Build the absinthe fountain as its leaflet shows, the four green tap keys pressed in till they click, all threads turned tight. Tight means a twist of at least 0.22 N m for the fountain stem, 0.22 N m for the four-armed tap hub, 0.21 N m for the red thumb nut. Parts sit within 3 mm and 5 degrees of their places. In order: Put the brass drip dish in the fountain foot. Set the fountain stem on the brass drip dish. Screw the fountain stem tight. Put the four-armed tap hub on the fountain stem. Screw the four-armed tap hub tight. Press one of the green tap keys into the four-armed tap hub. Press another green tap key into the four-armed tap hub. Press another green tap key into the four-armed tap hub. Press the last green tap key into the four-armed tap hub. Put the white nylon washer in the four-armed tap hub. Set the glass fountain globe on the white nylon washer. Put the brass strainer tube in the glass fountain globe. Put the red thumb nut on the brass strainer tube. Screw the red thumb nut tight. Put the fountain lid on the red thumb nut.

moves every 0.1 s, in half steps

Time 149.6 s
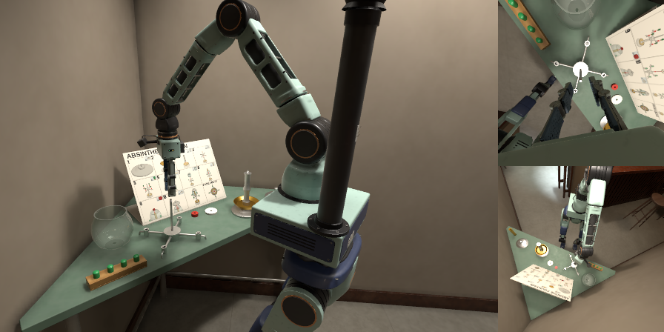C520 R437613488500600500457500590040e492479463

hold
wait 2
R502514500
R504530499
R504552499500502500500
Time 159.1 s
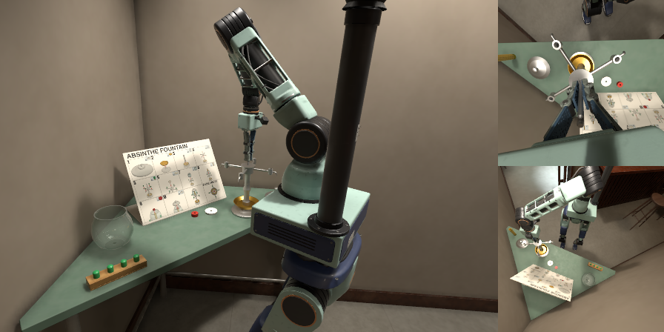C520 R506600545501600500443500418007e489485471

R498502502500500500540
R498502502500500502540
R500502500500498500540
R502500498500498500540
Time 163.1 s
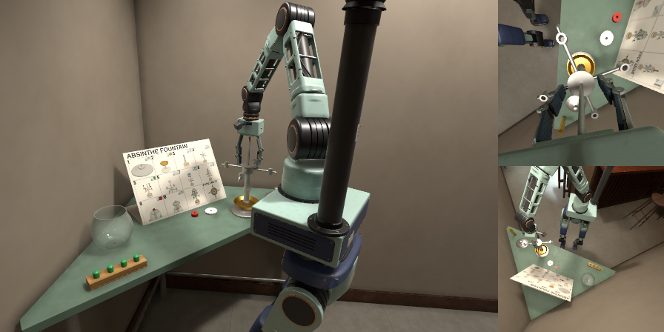C520 R506606545500600500409500541073e532476486

hold
hold
hold
hold
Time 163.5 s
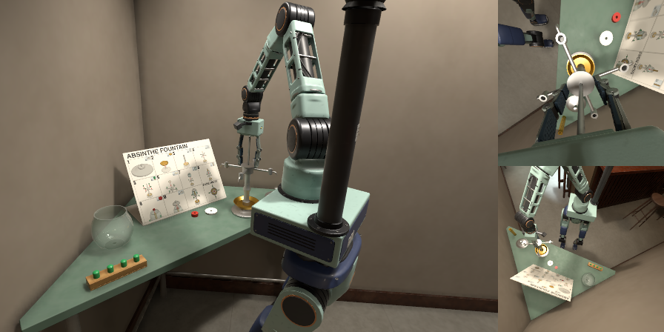C520 R506606545500600500409500541061e532476486

R502502498500508500500
R502502498500546500500
R502502498500586500500
R502502498500606500500e465500488
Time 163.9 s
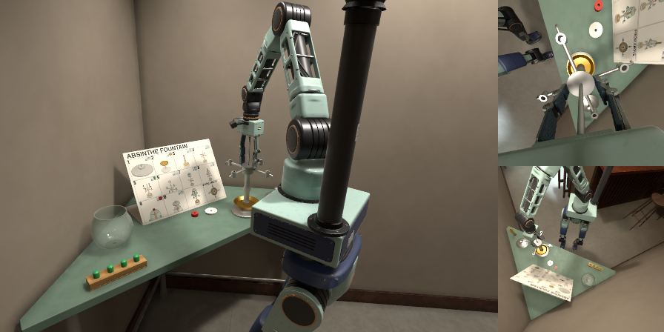C520 R506606545500600500428500569061e529476485

R500502500500606500500
R500502500500606500500
R500502500500608502500
R500502500500608502500
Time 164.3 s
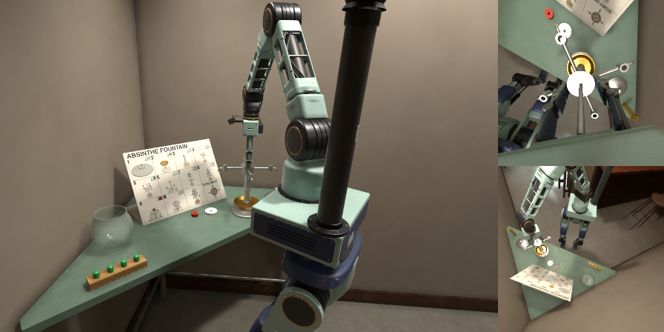C520 R506606545500600500512500599061e522476483

R500500500500604500500
R500500502500606500500
R498500502500606500500
R498500502500606500500
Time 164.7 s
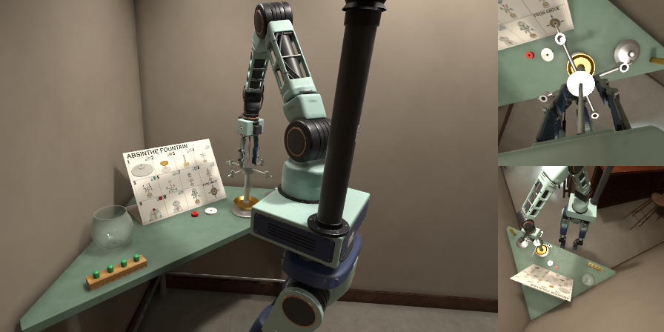C520 R506606545500600500580500560061e516477481

R498500502500608500500
R500500502500606500500e461508489
R501500504502606502500
R501500504502608502500
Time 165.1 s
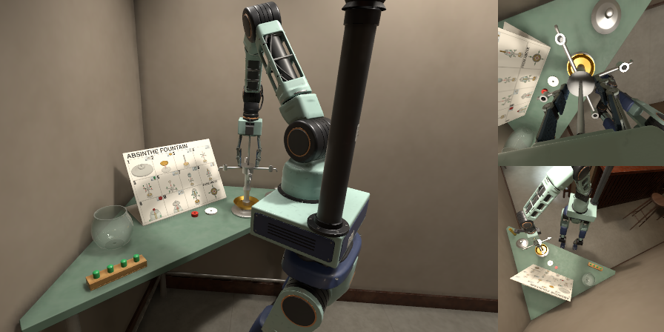C520 R506606545500600500598500482061e508478479

R501500504500606500500
R501500504500606500500
R502500502502606500500
R502500502502604500500
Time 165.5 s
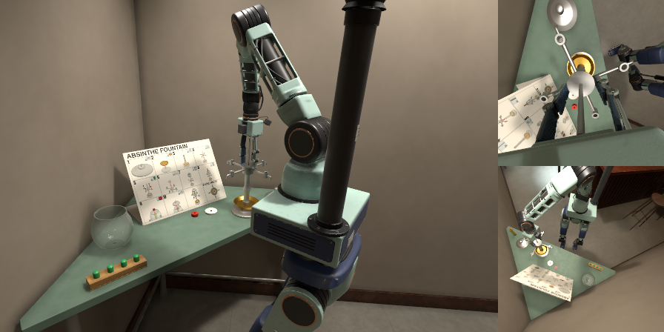C520 R506606545500600499563499422060e500481477

R502500502502608500500
R502500502500606500500
R502500502500606500500
R502500502502606500500e459526487
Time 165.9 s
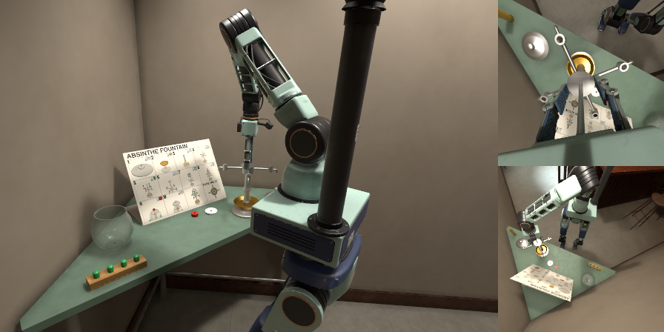C520 R506606545500600499476499403060e493485475

R502500500502600500500
R502500500502562500500
hold
hold
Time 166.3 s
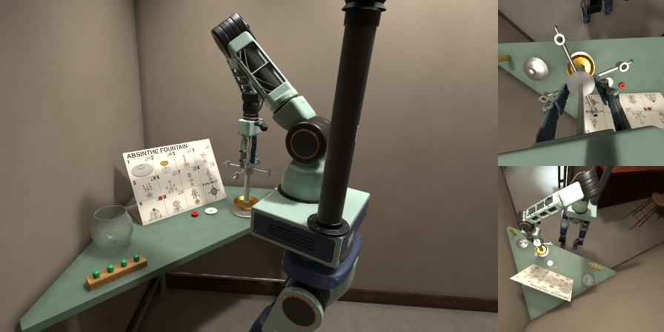C520 R506606545500600500442500419060e488489474

hold
R502500500500500500515
hold
R500500500
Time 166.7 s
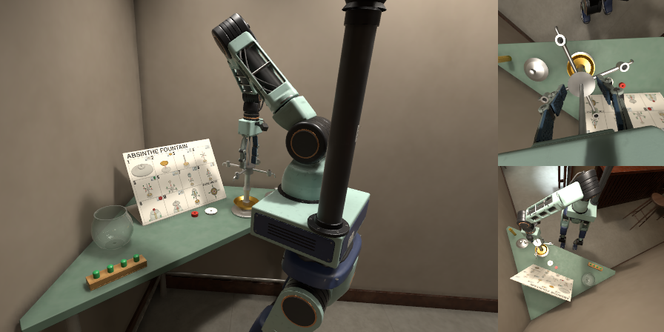C520 R506606545500600499441499419076e488489474

hold
R498500500502474500500
R500500500502432500500
R500500500500402498500
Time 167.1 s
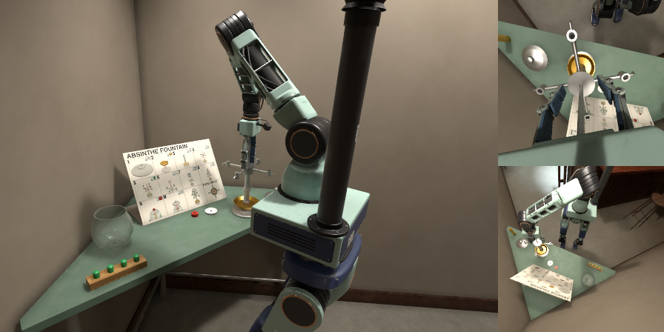C520 R506606545500600500462500407076e490487474

R500500500500392498500
R500500500500394500500
R502500500500394500500
R500500500500392500500
